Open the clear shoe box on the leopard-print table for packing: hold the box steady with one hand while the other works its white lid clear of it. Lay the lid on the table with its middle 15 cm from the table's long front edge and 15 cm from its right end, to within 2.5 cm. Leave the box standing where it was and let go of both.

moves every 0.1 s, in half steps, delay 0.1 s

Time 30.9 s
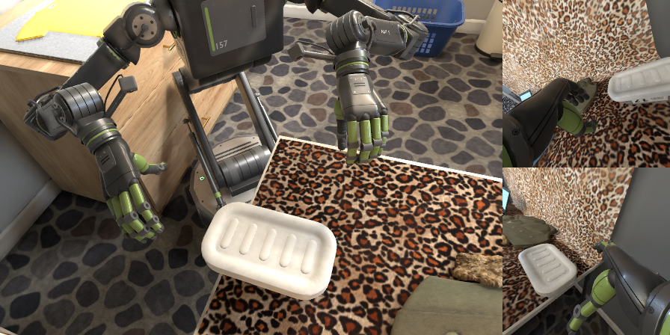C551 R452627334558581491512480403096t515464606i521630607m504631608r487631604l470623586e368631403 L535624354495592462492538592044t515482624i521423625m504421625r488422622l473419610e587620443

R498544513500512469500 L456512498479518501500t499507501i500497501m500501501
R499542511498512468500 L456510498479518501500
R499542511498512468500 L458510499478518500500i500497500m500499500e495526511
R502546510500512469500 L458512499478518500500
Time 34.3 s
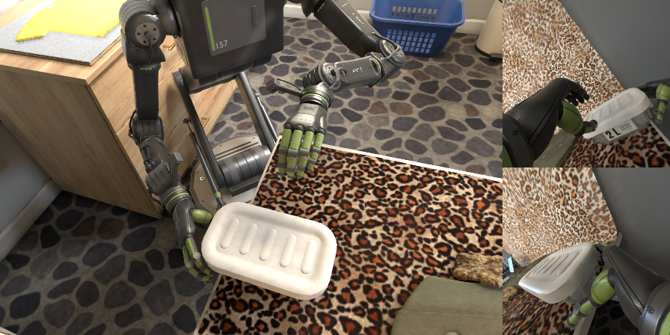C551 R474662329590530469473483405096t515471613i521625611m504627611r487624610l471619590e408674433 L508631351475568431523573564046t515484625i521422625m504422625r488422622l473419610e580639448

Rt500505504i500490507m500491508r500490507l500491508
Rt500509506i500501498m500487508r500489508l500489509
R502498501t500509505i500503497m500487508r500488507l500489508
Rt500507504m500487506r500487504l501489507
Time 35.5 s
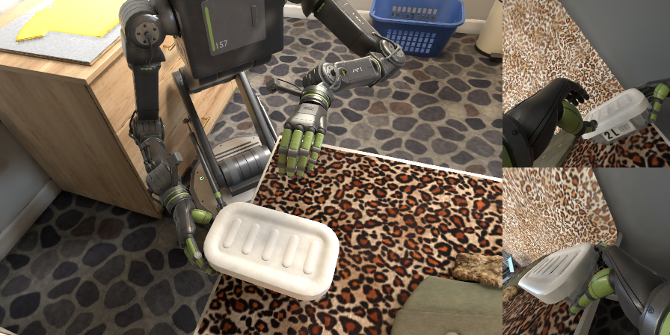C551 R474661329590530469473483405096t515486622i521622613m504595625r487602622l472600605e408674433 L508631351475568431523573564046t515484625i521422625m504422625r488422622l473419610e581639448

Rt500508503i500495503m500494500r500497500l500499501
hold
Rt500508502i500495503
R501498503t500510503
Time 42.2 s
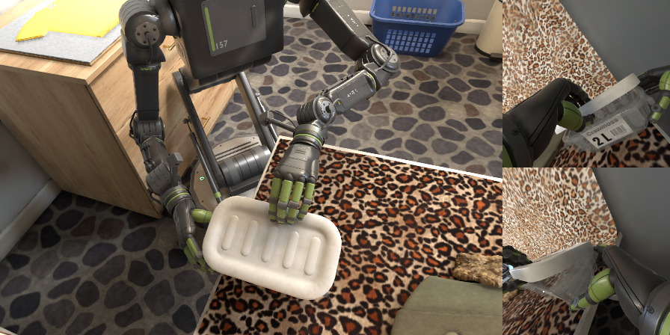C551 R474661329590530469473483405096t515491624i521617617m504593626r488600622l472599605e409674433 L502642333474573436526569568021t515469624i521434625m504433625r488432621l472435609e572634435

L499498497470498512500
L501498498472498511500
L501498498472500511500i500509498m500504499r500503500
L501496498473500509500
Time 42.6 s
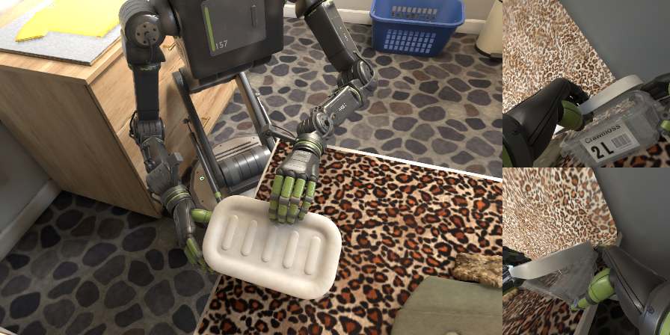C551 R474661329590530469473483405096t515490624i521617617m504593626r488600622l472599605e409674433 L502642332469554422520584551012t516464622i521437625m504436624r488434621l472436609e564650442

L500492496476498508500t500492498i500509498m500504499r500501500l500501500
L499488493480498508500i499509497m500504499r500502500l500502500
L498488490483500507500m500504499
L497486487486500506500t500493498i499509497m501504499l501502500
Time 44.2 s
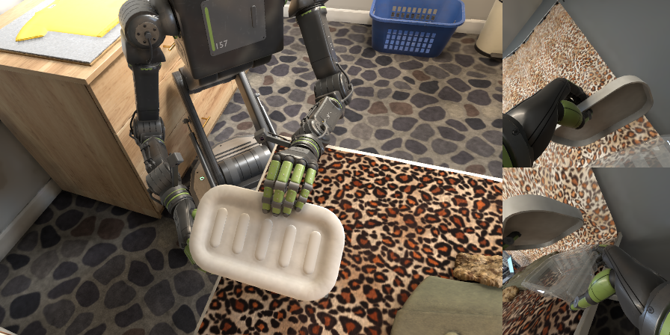C551 R474661329590530468473483405096t515491624i521617617m504593626r488600622l472599605e409674433 L499622323466530411510595528002t515460622i522443624m505442624r488440621l472440610e546654438

hold
Lr500501500l501502499
hold
hold
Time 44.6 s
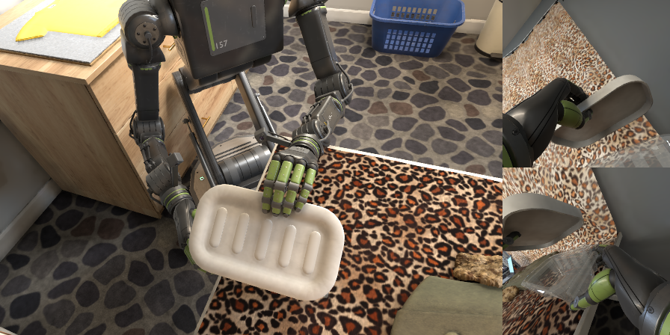C551 R474661329590530469473483405096t515491624i521617617m504593626r488600622l472599605e409674433 L499622323465530411510595528002t515460622i522443624m505443624r488441621l473441609e547654438

L500496504
hold
hold
L502496505
R496498504 L506488514504500497500
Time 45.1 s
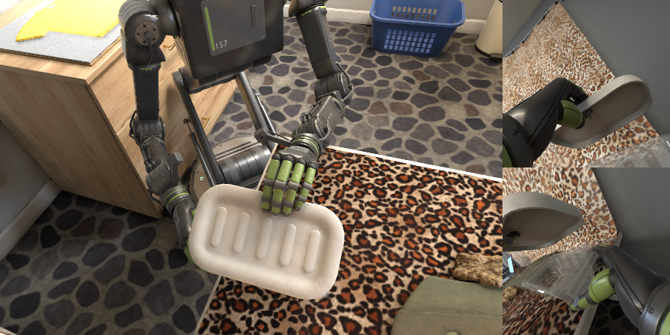C551 R474661329590530469473483405096t515491624i521617617m504593626r488600622l472599605e409674433 L498622323465530411510595528002t515460622i522443624m505443623r488441621l473442609e547654438

R492498507 L511478528512500495500e550484502
L518470545517502493500e577470507
L523470563522502491500
L529476577522502491500t500492497r500501500
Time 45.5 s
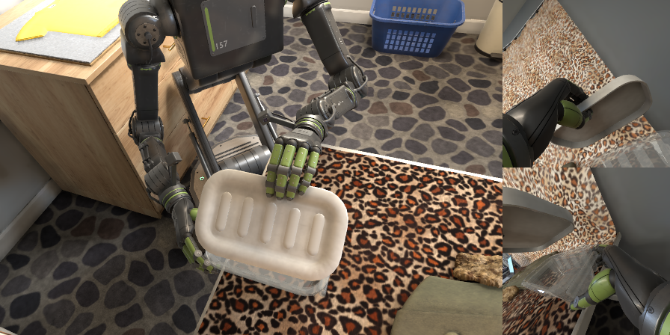C551 R473661329590530469473483405096t515491624i521617617m504593626r488600622l472599605e408674434 L501618330467541415515591538002t515460622i522443624m505443623r488441621l473442609e557651439

L533488586518502491500
L541502583514502494500
L549514576511502496500
L562526560506502496500
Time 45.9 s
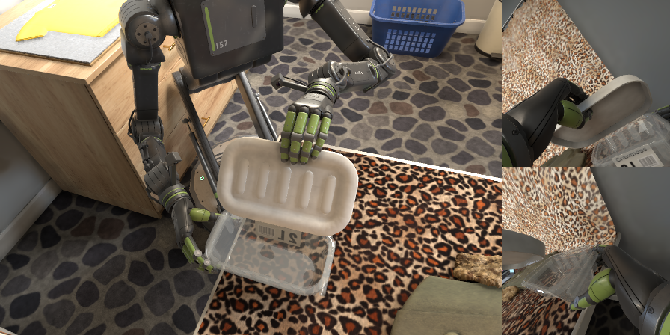C551 R473662329590530469473483405096t515491624i522617617m504593626r488600622l472599605e407674434 L510618348468553422520585549002t515460622i522443624m505443623r488442621l473442609e576644447

L571536542503502499500
L571548528
L564560520
L544564515
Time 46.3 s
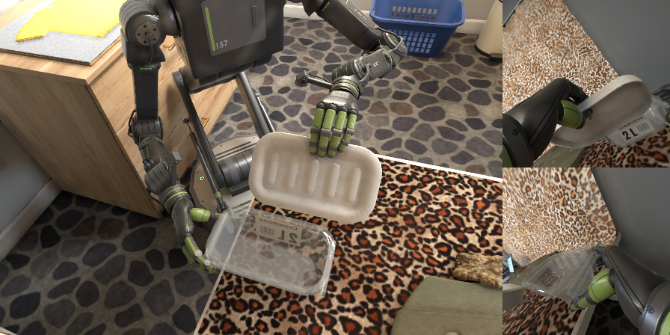C551 R473661329590530469473483405096t515491624i521617617m504593626r488600622l472599605e407674434 L524627357468555423521583551002t515460622i522443624m505443623r488442621l473442609e587643463

L522560511
L507550508
Rt499508502i499499501m500495500 L503538508t500494499i499506498m500501500r500501500
Rt500503501i500499500m500498500 L503516508501500498500t500498500i500502500l500501500
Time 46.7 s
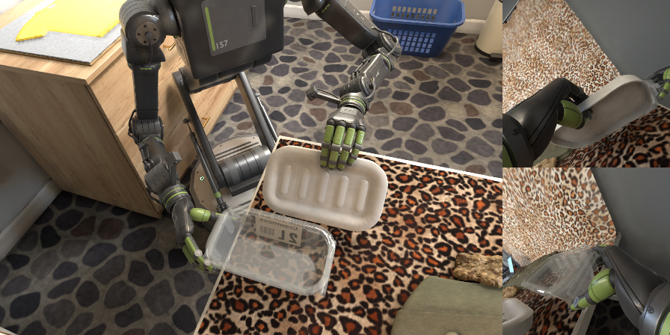C551 R473661329590530469473483405096t515491624i521617617m504593626r488600622l472599605e407674434 L529640360468555423521583551002t515460622i522443624m505443623r488442621l473442609e587647472

Rt500499500i500501499m500501500r500501500l500501500 L504498511504500497500t500501500i500499500m500499500r500499500l500499500
Rt500497499i500503497m500503500r500504500l500502499 L506496519505500498500t500503500i500497500m500497500r500496500l500497500
Rt500496499i500506496m500505500r500506500l500504498 L510504529505500498500t500499499i500501499m500500499r500499500l500499500
Rt500487494i500511492m500525492r500519492l500515489 L514514536508500497500t500500499i500500499m500499500r500498500l500499500
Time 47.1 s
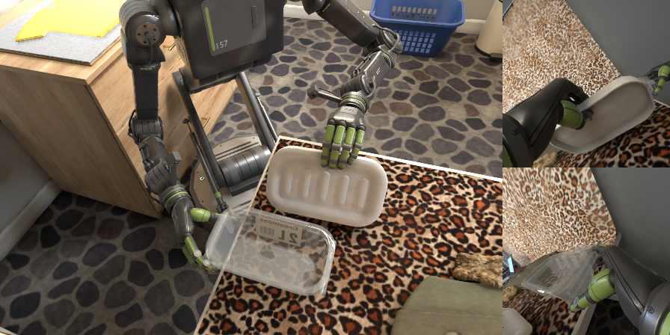C551 R473661329590530469473483405096t515488623i521619615m504596626r487602622l472600605e407674434 L530642363469558425522582553008t515463623i521440625m504441624r488440621l473440609e588646475

Rt500480488i500509493m500535482r500526484l498523481 L514522540509500495500t500504500i500495500m500495500r500494500l500494500
Rt501480486m500527484r500520486 L514532540509500495500t500514501i500487500m500489501r500488500l500490500
Rt500488489i500502498 L514538536509500495500t500511501i500492501m500493501r500493500l500491500
Rr500505496l499504495 L512542530511500496500t500512501i500491501m500490501r500491500l500489500
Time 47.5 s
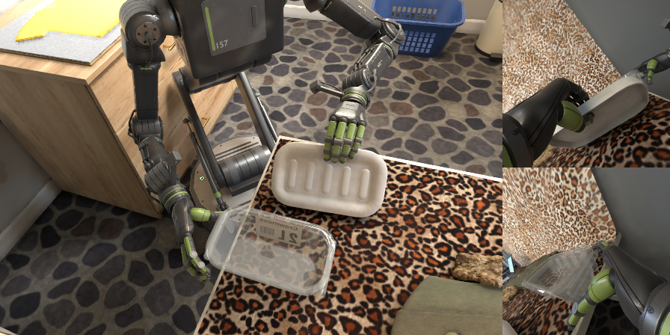C551 R473661329590530469473483405096t515466610i521629608m504629610r487627607l470622587e407674434 L533648372471564429525577559023t515471623i522432625m504433624r488432621l473432609e592644483

Rr500503498l499502497 L509544527511500496500
L506544519508500497500t500509501i499494500m500493501r500494500l499493500
L505544513506500496500t500507501
L504542511506500496500t500505500i500498500
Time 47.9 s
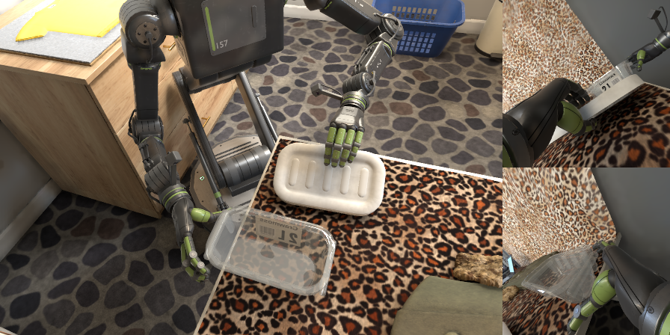C551 R473661329590530469473483405096t515464607i521630607m504631608r487631605l470623586e407674434 L535658377472569433526573564042t515482624i521425625m504425625r488424621l473422609e593643489

L503536508506500496500
L503520504
Lt499500500
Lt499500500
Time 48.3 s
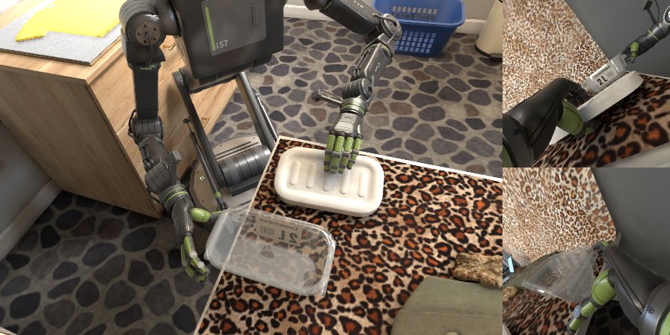C551 R473661330590530469473483405096t515464606i521630607m504631608r487631605l470623586e407674433 L536664378474571435528570566045t516485624i521424625m504424626r488424621l472421609e592644491

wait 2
Lt499500501
R498498499 L498500499
R498500499 L497502496
R498500499 Lt499500500
hold
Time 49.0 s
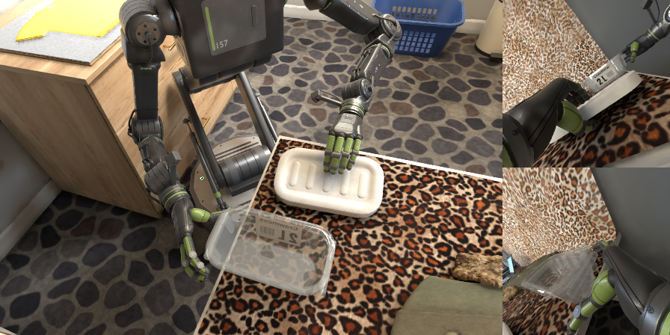C551 R473661329590530469473483405096t515464606i521630607m504631608r487631605l470623586e407674433 L536664378474572435528570566043t515482625i521424625m504424626r488424621l472421609e592644491

hold
R487498505 L502500505
R473496509 L504500511t500502500
R460492514 L505498516
R449490517 L506498519
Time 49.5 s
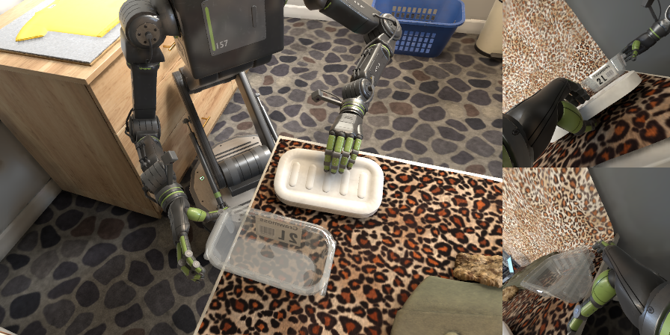C551 R470661330590530468473483405096t515464606i521630607m504631608r487631605l470623586e404673434 L536665379474572435528570566042t514481624i521424625m504424626r488424621l472421609e592644492

R444488519 L507496521t500503500
R446486520 L509492522
R449478517 L513480520
R454468515 L520466514t501501500
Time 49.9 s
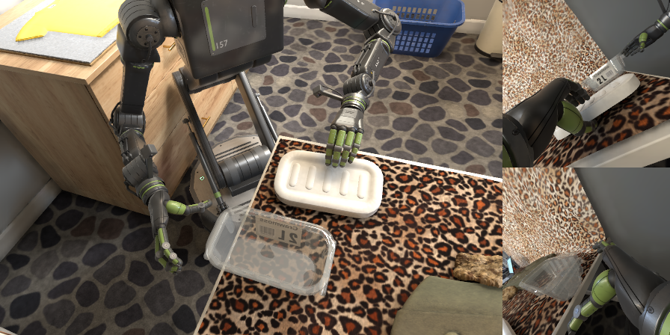C551 R458659334590530468473483405096t515464606i521630607m504631608r487631605l470623586e392669439 L538664384474572435528570566045t514484625i521424625m504424626r488424621l472421609e593642497

R467468513 L531450504t501499500
R478472509 L540438495
R487478505 L540444491t500498500
R490486502 L534456490
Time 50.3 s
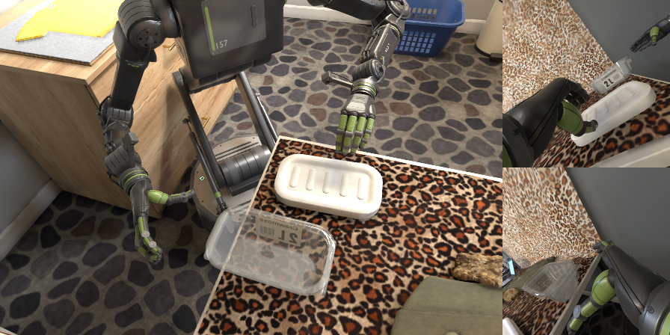C551 R450652337590530468473482405096t515464606i521630607m504631608r487631605l470623586e384664441 L544654385474572435528570566045t515484625i521424625m504424626r488424621l472421609e599631499

R496492500 L521476493
L506492496
R500498500
hold
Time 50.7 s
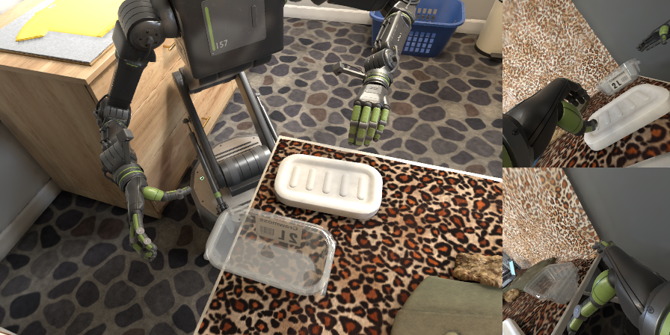C551 R449650338590530469473483405096t515464606i521630607m504631608r487631605l470623586e383664441 L549648384474572435528570566044t515483625i521424625m504424626r488424621l472421609e602624498

L498498499502500501500t500505500i500494500m500494500r500494500l500494500
L496498496507500499500t500514500i500486500m500485500r500485500l500486499
L495496493513498495500
L490496488522496491500e515456461
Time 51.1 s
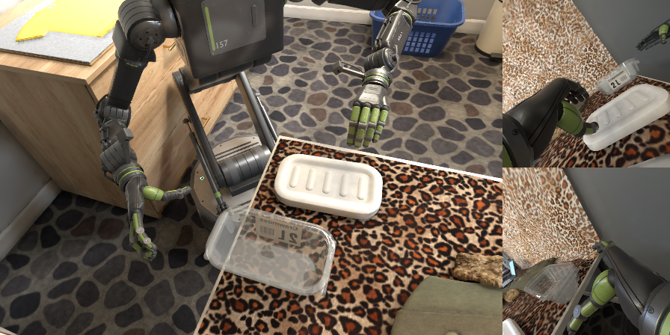C551 R449650338590530469473482405096t515464606i521630607m504631608r487631605l470623586e383664441 L549648383474574438528567569062t515492625i521414626m504414626r488413622l472410609e602623497

L487496487529496490500e515448447
L485496486532496489500e511454445
L485496486532496489500
L485496486530496488500
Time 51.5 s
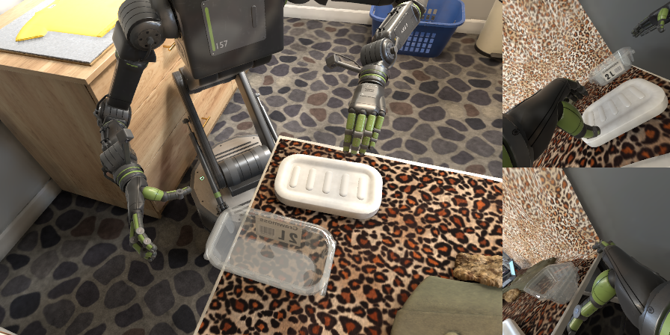C551 R449650338590530469473483405096t515464606i521630607m504631608r487631605l470623586e383664441 L546648381482588455530548582072t515497625i521410625m504409626r488409621l472407608e605613486

L485496486532496489500
L484496483532496489500
L482498482530498488500
L479502479532496489500
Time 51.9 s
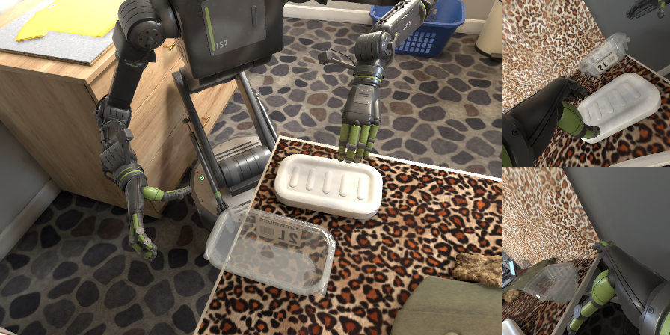C551 R449650338590530469473483405096t515464606i521630607m504631608r487631605l470623586e383664441 L543648378491597477530524592072t515497625i521410625m504409626r488409621l472407608e604608472

L475504474530496488500
L461514465525498490500
L451530460516498495500e459500420
L461544470508498497500e468510446
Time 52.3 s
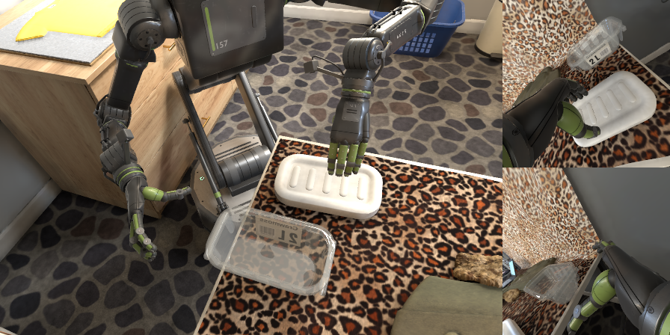C551 R449650337590530469473483405096t515464606i521630607m504631608r487631605l470623586e383664441 L536651372499600498529502596072t515497625i521410625m504409626r488409621l472407608e598604454

L481548484
L496542496
L500530500
L499520502
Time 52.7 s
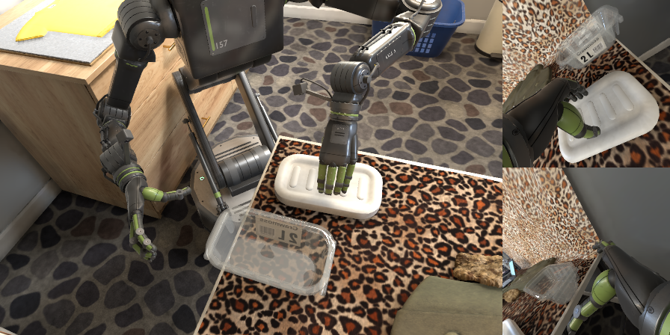C551 R449650337590530469473483405096t515464606i521630607m504631608r487631605l470623586e383663441 L532661369500600501529499596072t515497625i521410625m504409626r488409621l472407608e593608447

L500514500
L502508501
hold
hold
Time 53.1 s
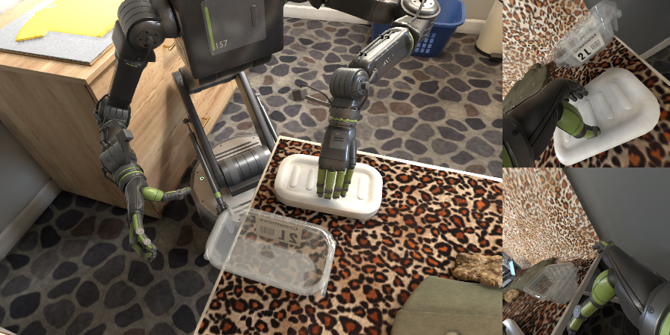C551 R449650337590530469473483405096t515464606i521630607m504631608r487631605l470623586e383663441 L532664369500600500529500596072t515497625i521410625m504409626r488409621l472407608e593610447

hold
hold
hold
L501496503
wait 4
L502500501
hold
L501502503
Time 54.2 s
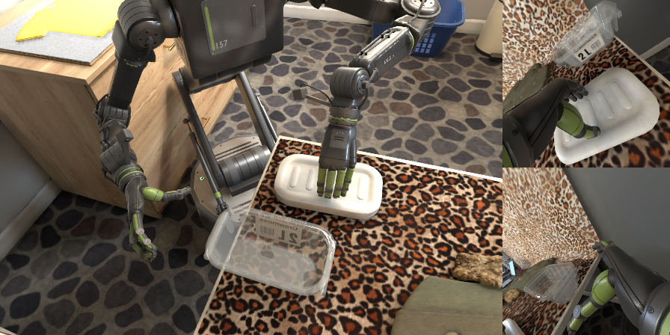C551 R449650337590530469473483405096t515464606i521630607m504631608r487631605l470623586e383663441 L532664369500600500529500596072t515497625i521410625m504409626r488409621l472407608e593610447

L496502503
L490500502
L483500503
L480500504
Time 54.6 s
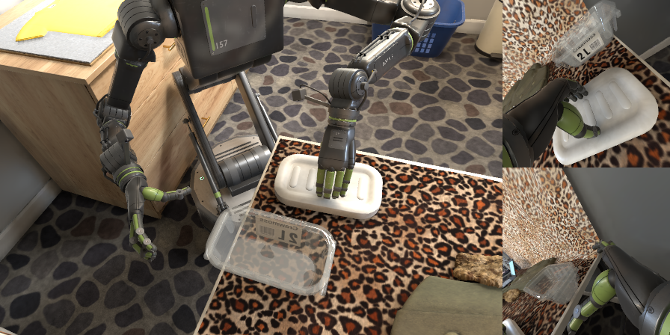C551 R449650337590530469473483405096t515464606i521630607m504631608r487631605l470623586e383663441 L532664369500600500529500596072t515497625i521410625m504409626r488409621l472407608e593610447

L482502505
L487502503
L492502503
hold
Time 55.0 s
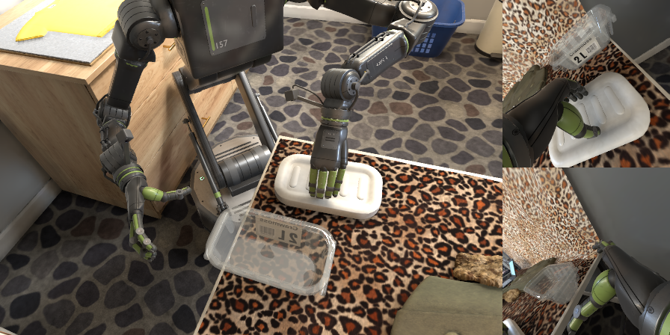C551 R449650337590530469473483405096t515464606i521630607m504631608r487631605l470623586e383663441 L528664370500600500529500596072t515497625i521410625m504410625r488409621l472407608e591611445

Lm500499500
hold
hold
L502478501m500499500
L504454502
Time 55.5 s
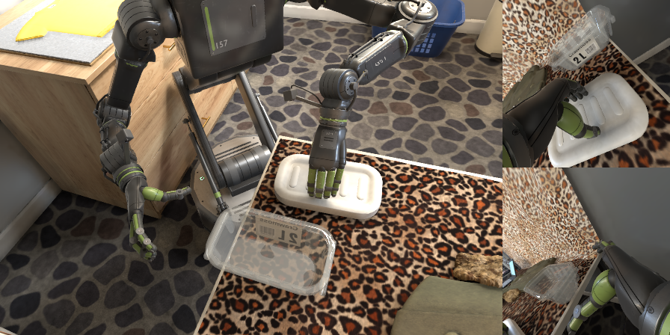C551 R449650337590530469473483405096t515464606i521630607m504631608r487631605l470623586e383663441 L527664370500600500529500596072t515497625i521410625m504409625r488409621l472407608e591611445

L519432503
L539426506
L567438509
L585460513
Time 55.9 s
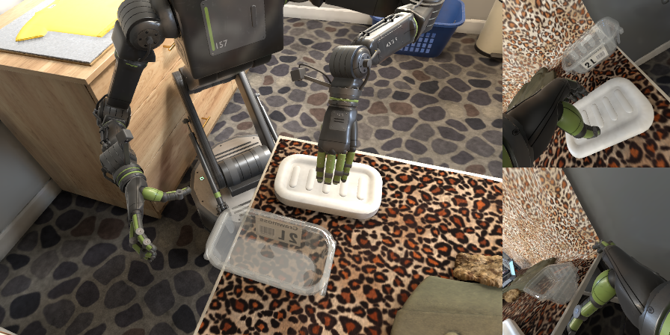C551 R449650337590530469473483405096t515464606i521630607m504631608r487631605l470623586e383663441 L533650370500600500529500596072t515497625i521410625m504409625r488409621l472407608e594605447

L581476511e527484549
L565484508e518486536
L544490506
L527492504
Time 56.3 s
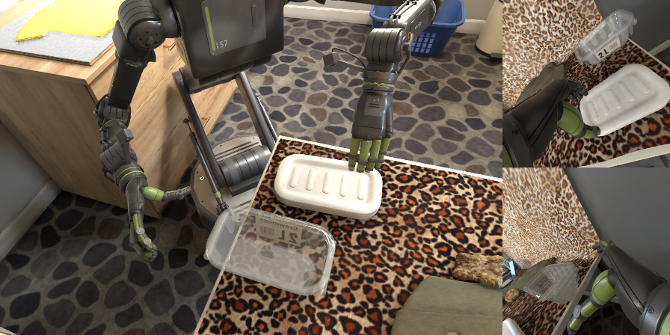C551 R449650338590530469473483405096t515464606i521630607m504631608r487631605l470623586e383664441 L549645372500600500529500596072t515497625i521410625m504409625r488409621l472407608e600601457

L514494503
hold
hold
hold
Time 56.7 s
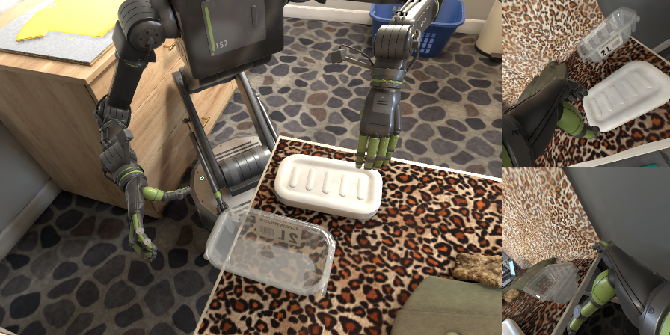C551 R449650337590530469473483405096t515464606i521630607m504631608r487631605l470623586e383664441 L552645373500600500529500596072t515497625i521410625m504409625r488409621l472407608e601601459

hold
hold
L500500500
hold
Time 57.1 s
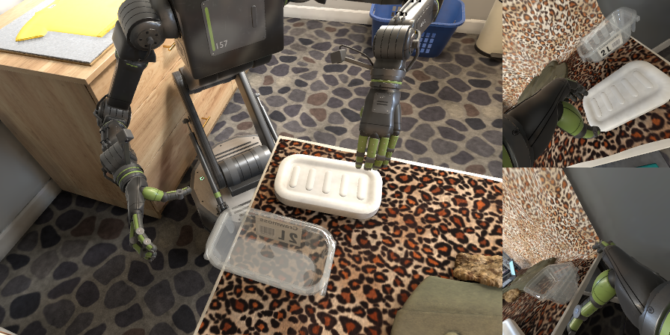C551 R449650337590530469473483405096t515464606i521630607m504631608r487631605l470623586e383664441 L552645373500600500529500596072t515497625i521410625m504409625r488409621l472407608e601601459

hold
L499498502
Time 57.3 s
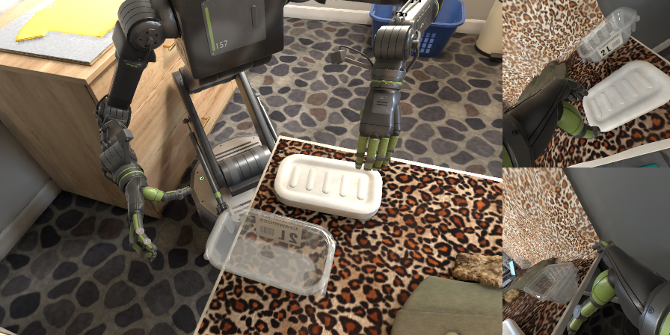C551 R449650337590530469473483405096t515464606i521630607m504631608r487631605l470623586e383664441 L552645373500600500529500596072t515497625i521410625m504409625r488409621l472407608e601601459

hold
hold
hold
hold
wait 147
done
